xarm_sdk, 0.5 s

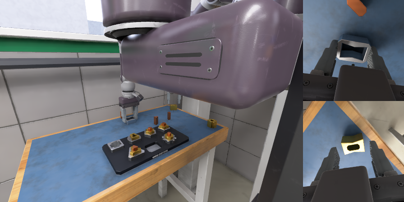R 499 -303 858, 0 0 -100, -56 -83 0, 60. L 494 24 826, 0 1 -100, 2 -100 -1, 57. Base. Camera -139 320 1134, 78 -55 -29, -57 -82 -1
right.set_servo_cartesian([498.6, -302.6, 857.5, -180.0, 0.0, -33.8])
right.set_gripper_position(538)
left.set_servo_cartesian([493.6, 24.3, 825.6, -179.7, -0.1, 1.0])
left.set_gripper_position(520)
base.move(0.0, 0.0, 0.0)

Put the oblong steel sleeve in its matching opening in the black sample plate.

right.set_servo_cartesian([498.3, -302.6, 857.7, -180.0, 0.0, -33.8])
left.set_servo_cartesian([434.4, 31.8, 882.0, -179.7, -0.3, 3.2])
left.set_gripper_position(427)
base.move(0.1, 0.1, 0.0)
